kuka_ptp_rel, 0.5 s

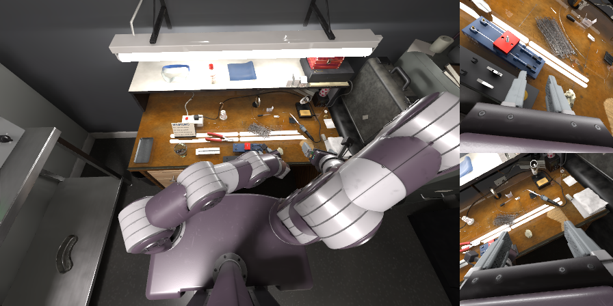R joints 57 -8 54 130 134 49 10, 324 -376 279, 77 -19 -61, -30 -95 -9, 94. L joints -63 72 33 42 -79 45 -29, 441 -217 60, 74 7 -66, 29 -93 22, 36. Torso joints 768. Base. Camera 6 -7 875, 47 -2 -88, -5 -100 0

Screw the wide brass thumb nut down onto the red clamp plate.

L: PTP_REL {A1 7.34, A2 5.59, A3 -15.10, A4 -1.78, A5 44.99, A6 1.46, A7 -12.58}
